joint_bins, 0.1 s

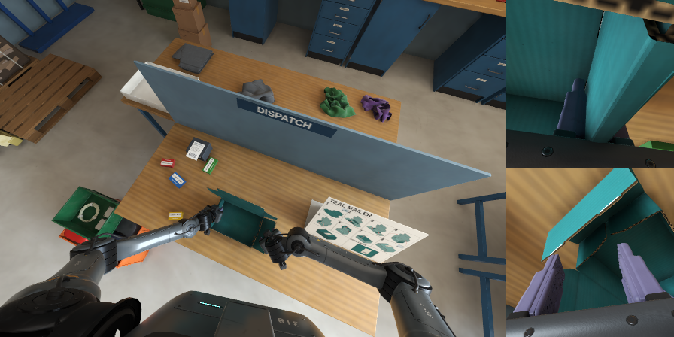R joints 22 34 -83 112 -44 -67 83, 220 -62 967, 19 10 -98, -69 72 -6, 60. L joints 5 40 -69 82 6 -33 58, 315 224 824, 42 -10 -90, 23 97 0, 14. Torso joints 707. Base. Head 10 69. Camera 215 10 1814, 36 6 -93, 18 -98 0

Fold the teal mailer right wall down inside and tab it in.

140 139 103 134 170 135 124 163 128 129 128 129 128 127 128 31 127 128 128 128 128 128
